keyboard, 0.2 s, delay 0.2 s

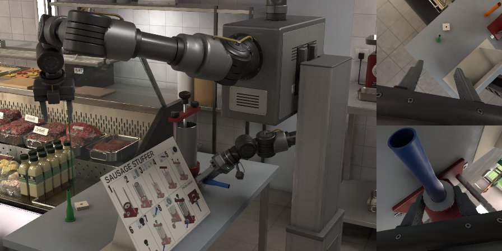R 55 786 1859, -76 65 3, -41 -44 -80, 53. L -387 429 1494, -5 93 37, 99 0 14, 60. Base. Camera 842, 0 29 96, 100 0 0

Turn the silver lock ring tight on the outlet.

R> w1 k6 j3 x6
